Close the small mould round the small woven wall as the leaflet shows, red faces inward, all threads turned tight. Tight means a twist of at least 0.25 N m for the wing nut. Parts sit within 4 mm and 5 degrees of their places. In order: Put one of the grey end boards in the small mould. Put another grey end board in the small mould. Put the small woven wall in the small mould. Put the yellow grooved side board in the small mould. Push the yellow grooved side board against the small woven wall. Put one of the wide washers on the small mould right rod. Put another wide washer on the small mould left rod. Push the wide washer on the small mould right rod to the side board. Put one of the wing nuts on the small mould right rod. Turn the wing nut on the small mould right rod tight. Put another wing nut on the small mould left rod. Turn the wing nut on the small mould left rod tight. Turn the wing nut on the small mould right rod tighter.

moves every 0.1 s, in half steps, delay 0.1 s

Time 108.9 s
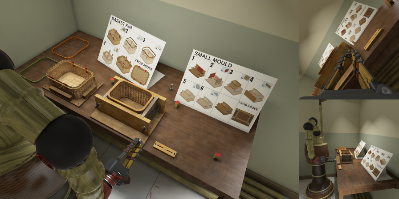C548 R498703364552502586552579467018e461596304

R500500520499498496500
hold
hold
hold
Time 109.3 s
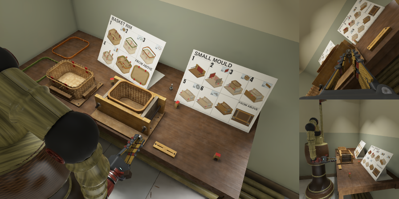C548 R498703367550500587556577468018e463599308

hold
hold
R501500502
hold
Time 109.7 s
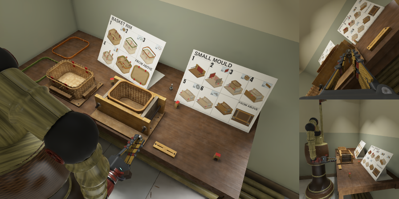C548 R498703367550500587556577468018e463599308

hold
R497496500
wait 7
R496496501
hold
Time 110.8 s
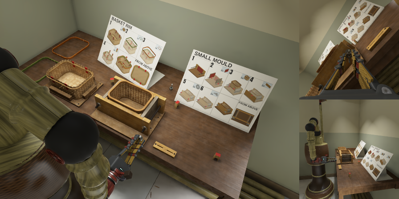C548 R499703367550500587556577467018e463599308

hold
hold
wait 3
R501496514500498497500
R503496528
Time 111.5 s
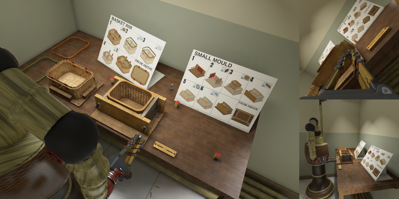C548 R499703368550500587556576468018e463599308

R504496529504500505500
R504496525506500511500
R504496519508500514500
R505496516509500516500
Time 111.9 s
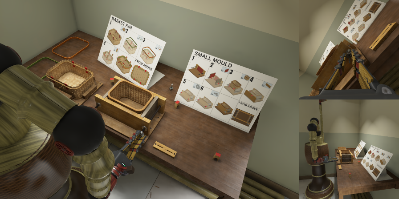C548 R500703373549500587553580470018e466599313

R502498509506500511500
hold
hold
R498496501500500500500
R498496501
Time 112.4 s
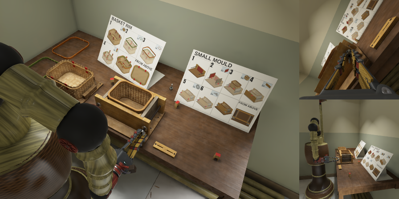C548 R501703375549500587547584473018e467599315

R498496501501500502500
R500496507507500512500
R505496514514500522500
R506496515517500530500
R504496512520500533500
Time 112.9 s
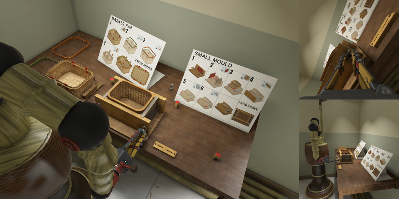C548 R502703376549500587539589478018e468599316

R500496507522500539500
R499496506524500542500
R499496506521500534500
R499496506515500524500
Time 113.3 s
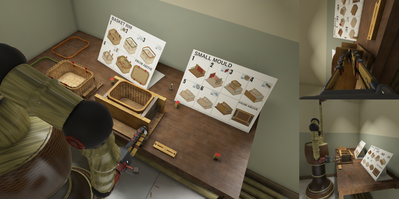C548 R503703377549500587513599492018e470599317

R498496504508500511500
hold
hold
R499496506500498500510
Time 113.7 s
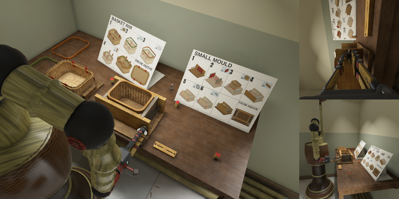C548 R503703377550500587501600499018e470599317

hold
hold
hold
hold
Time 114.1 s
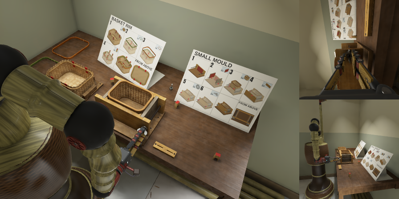C548 R503703377549500587501600499018e471599317

hold
hold
hold
R493496490
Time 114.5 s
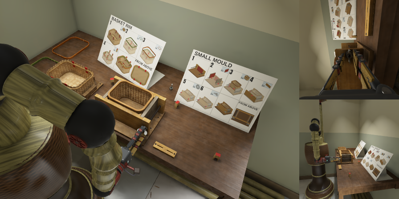C548 R503703378549500587501600499028e471599317

R485496476
R480494470500500500472
R480492470
R486484478
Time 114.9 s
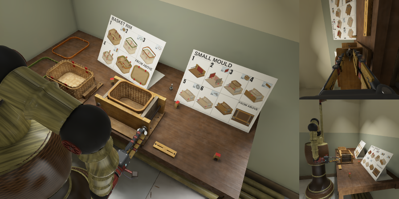C548 R501703374549500587501600499028e469599313

R492472489
R499466506
R507466520
R510476527
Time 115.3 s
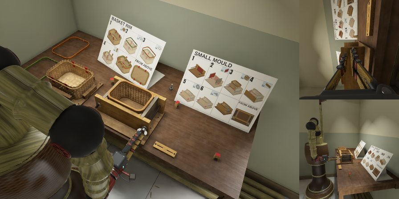C548 R499698371549500587501600499006e466594310

R512490526
R523500510
R542502486
R546512475
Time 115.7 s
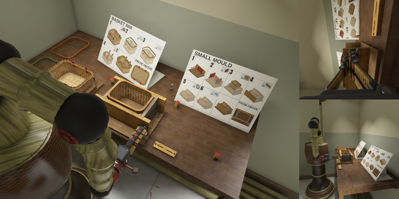C548 R502696376549500587501600499000e468592315

R530528483
R506542495500502500500
R488550507
R470548517
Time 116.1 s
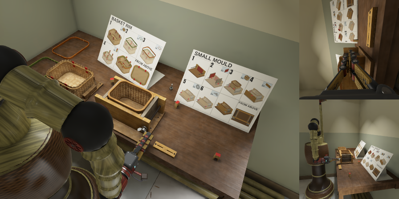C548 R510702372549500587501600500000e470598314

R456538525
R447518530
R441494532
R449470528
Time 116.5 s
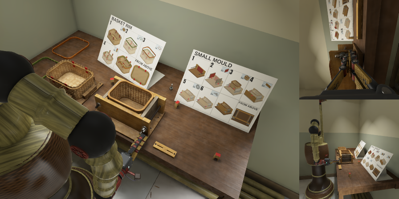C548 R503710376549500587501600500000e471606315

R460452523
R477444512
R492444503
R516454491
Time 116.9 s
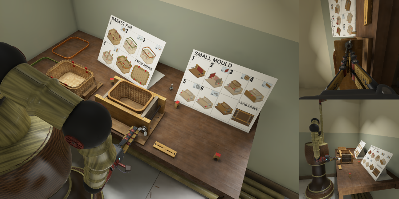C548 R494702381550500587501600499000e469598317

R539470478
R557486470
R568494461
R559510466
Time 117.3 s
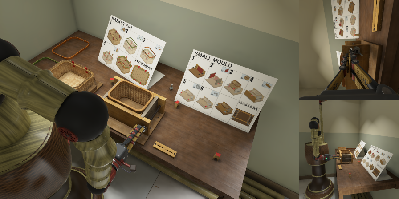C548 R501696377549500587501600499000e468592317

R534528479
R509542496
R490550507
R474550515
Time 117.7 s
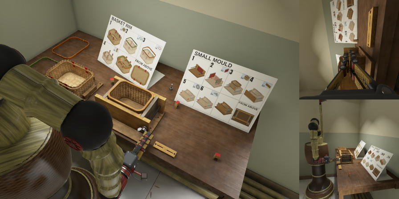C548 R510701372549500587501600500000e470598315

R460540523
R449520528
R442498533
R449476528
